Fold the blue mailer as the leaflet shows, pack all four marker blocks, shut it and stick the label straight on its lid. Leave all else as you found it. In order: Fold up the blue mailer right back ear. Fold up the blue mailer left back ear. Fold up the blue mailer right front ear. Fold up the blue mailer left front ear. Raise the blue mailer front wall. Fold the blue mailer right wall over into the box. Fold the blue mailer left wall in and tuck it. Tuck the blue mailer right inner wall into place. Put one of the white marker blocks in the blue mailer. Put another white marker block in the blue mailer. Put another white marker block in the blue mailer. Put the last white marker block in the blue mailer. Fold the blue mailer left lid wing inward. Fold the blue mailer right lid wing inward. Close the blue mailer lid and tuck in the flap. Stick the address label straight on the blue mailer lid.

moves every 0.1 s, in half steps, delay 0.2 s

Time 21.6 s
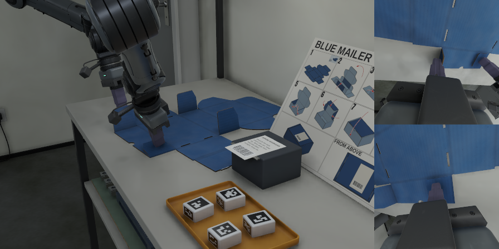C522 R480621521511592538556526422000e480522424 L452612559524596486556474421000e370526610

L526514461513494481500
L523524466511494486500
L521534471507496489500
L515540479
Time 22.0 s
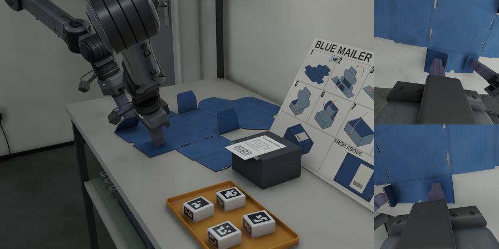C522 R480621521511592538556526422000e480522425 L458615550538593497557474422000e374529606

L507534489500500500500
L501524498
L500516500
hold
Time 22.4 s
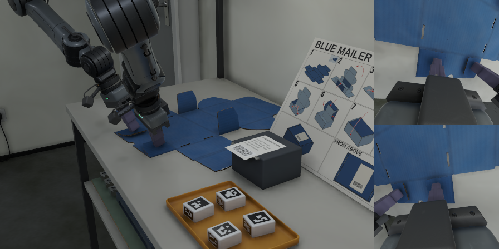C522 R480621521511592538556526422000e480522424 L460621547540592498557474422000e378531602

hold
R489474505490484495500 L512476497508514506500e520498511
R479438513480464487540 L526440495515532508500
R481434512479440485540 L539432505515558502500
R478456502480418487540e544484531 L537452518512582497500
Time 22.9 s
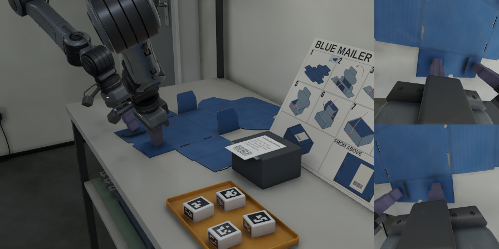C522 R477617522510594534564520426000e482522426 L462617546537593499551479417000e381531604

R476474497480406489540e548486542 L538468524509594495500
R482484497480404487540e541492555 L541476525509594495500
R487494498477404486540e534498567 L547484524512594497500
R488500501477406484532e530502581 L550490523516596497500
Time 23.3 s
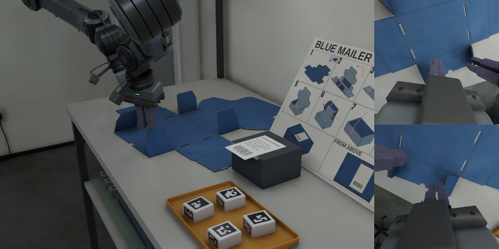C522 R472608523502597524597504475026e491519434 L471607549534593485493487401000e389526613

R492504507477406484500e525502591 L555494523516596497500
R496506507477414484500 L551498525516586499500
R499504504485446490500 L530498516510552499500
L507500504502518501500
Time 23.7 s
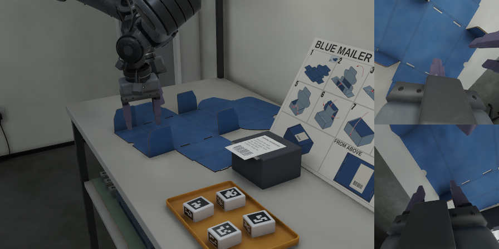C522 R470608523503600508589494545065e497519452 L482605554522594475429498430000e410519616

R496502495
hold
hold
hold
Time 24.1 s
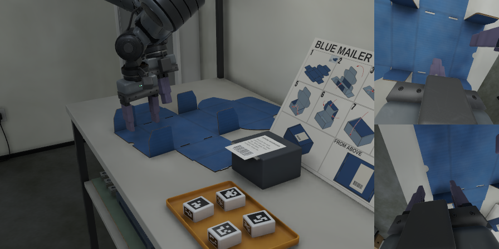C522 R470609523505600504581494558065e497519454 L484605555518595475418500442000e413518616

R496524501 L498530499
R494548502500502500500 L498558499500502500500
R492556500 L496570499
R494550502500502500500 L498564501499502498500
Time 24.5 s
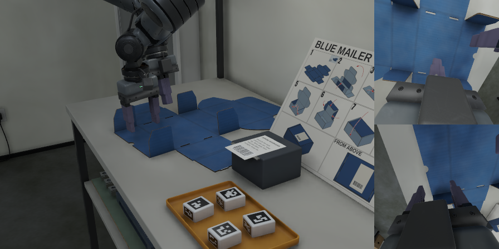C522 R470612524505600504581494558065e496520455 L484609556518595475419500442000e413520614

R498540501 L498548501
R500530500 L498532501
R500516500 L500524500502500499500e510500491
R501504502 L501522502e510500493
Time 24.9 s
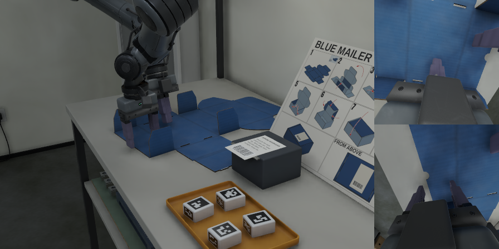C522 R469623524504600503582495557065e494522456 L484622556518595474418500443000e413522609

R507502504 L501524502
R515502508
R521502515501502498500
R526500517 L501524502500500500500
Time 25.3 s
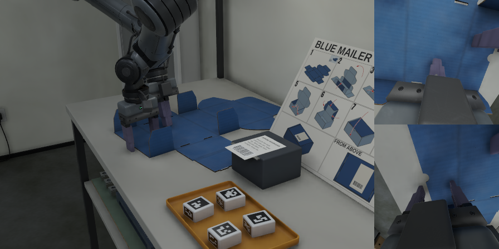C522 R469624524504600503582496557066e494522457 L484622555518595475417500444000e415522609

R520492513506502492500
R514482506509502489500
R512476505509500487500
R512474507509500487500
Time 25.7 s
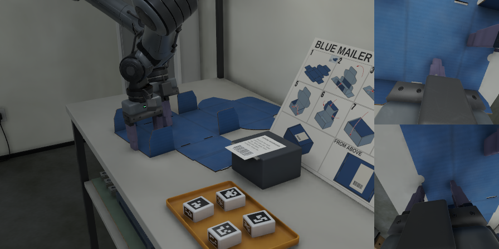C522 R471623526506600504582493557066e495521457 L484622556517595475417500444000e415522609

R512472507511502486500
R513470509511502486500e518484491
R513466509512500484500
R511464507514500485500
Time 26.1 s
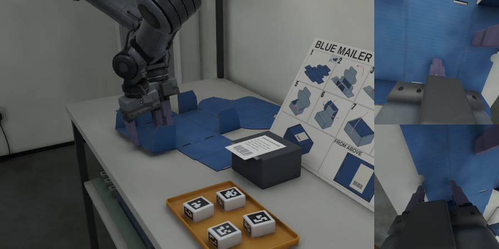C522 R473618527515598510581482556065e497519454 L484622556517595475417500444000e415522609

R507476517517496508500
R502490529515492531500
R499496534514492542500
R498496534515494544500
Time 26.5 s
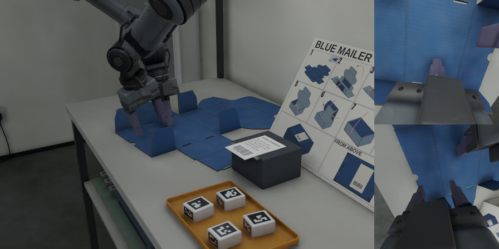C522 R474612531514597522580476555065e502514451 L484622556517595475417500444000e415522609

R501500531513496544500
R505504526512498542460
R504502513508500527460
R501500502503500510460
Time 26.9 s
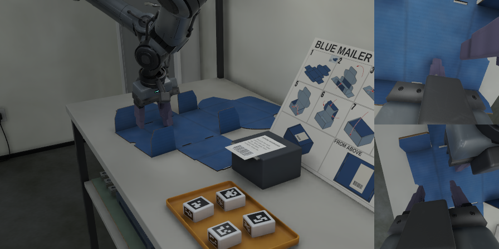C522 R475612539482593532583497556065e503513451 L484622556517595475417500444000e415522609

hold
hold
R499500496500500500460
R499500496500500500461
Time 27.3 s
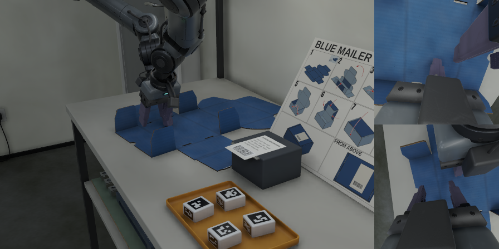C522 R475612540475590534583502556046e503513451 L484622556517595475417500444000e415522609

hold
hold
hold
R501502498 L495516497
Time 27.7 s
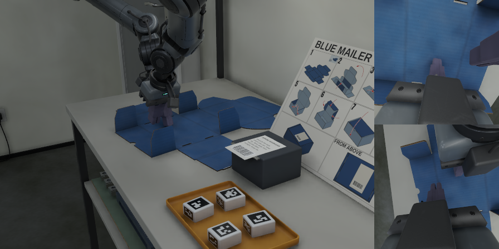C522 R475612540475590534583502556000e503513450 L484622556517595475417500444000e415522609

R501510498 L495474497
R499518498 L498428501501500502540
R496512501 L512404528508500506540
L523414558519500513540
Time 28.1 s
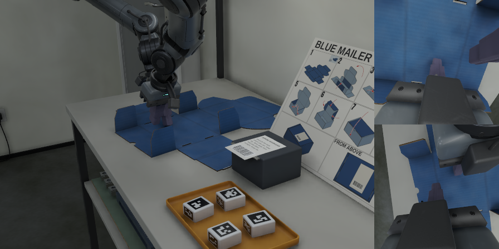C522 R475614539475590534583502556000e503514451 L483618555517595475417500444000e414520613

L535440583527500521540
L542468600530500524540
L548492607525500520540
L548506598514500511540
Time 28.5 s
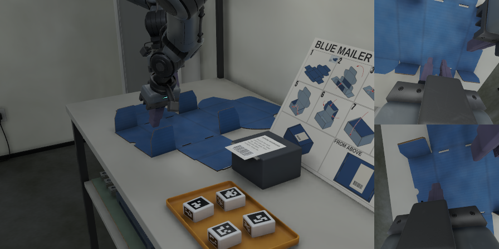C522 R475614540475590534583502556000e503514451 L489602569506599490418499443036e426512614

L529508562506500505536
L508502521502500501500
R499502498
hold
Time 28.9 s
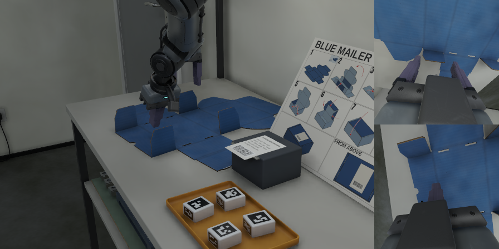C522 R475614540475590534583502556000e503514451 L497603586498600498418498443093e434508612

R500496500498500499540 L495500497
R498468492494500495540 L466498477
R493444483491500490540e522476491 L434494453
R487458462479498479540 L417492439
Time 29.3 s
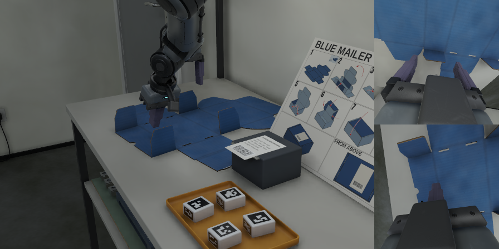C522 R475613539475591533582502556000e504513450 L496602585499600499418498443094e431509613

R482486445468498470540 L418490441502498499500e463510521
R478502440465500467540 L418492443e481492527
R482506445467500466540 L420492442e495482524
R490504467479498477530 L420492442500500500500e499484517
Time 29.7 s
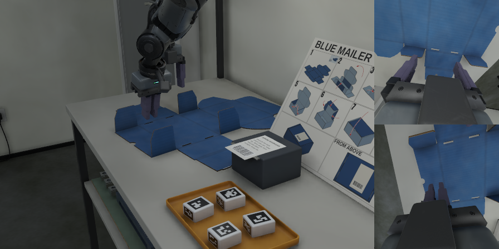C522 R472606530492598516582498557027e505512455 L478600572499600500418500443094e423511618

R497502488 L420494442e503488510
L425512445500498500500e496504499
L438534454
L460564472
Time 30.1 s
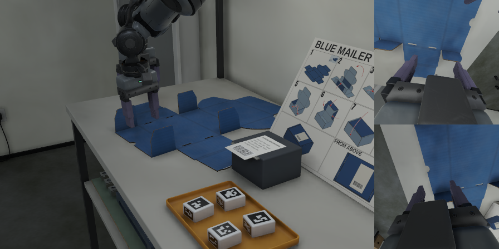C522 R470606524505600504581494558064e504514459 L460599560500600500418500442094e423510620

L487584491e475534478
L500570500
L500542500499500498469
L502520501
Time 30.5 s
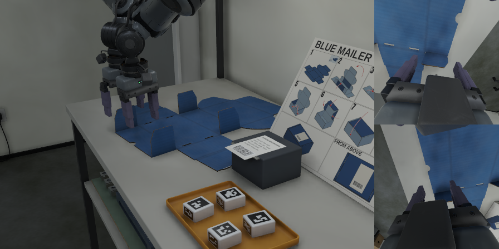C522 R470606524505600504581494558064e504514460 L453614555500600500419500442094e418516615

R501500502 L501506502500500500500
L500500500
hold
hold
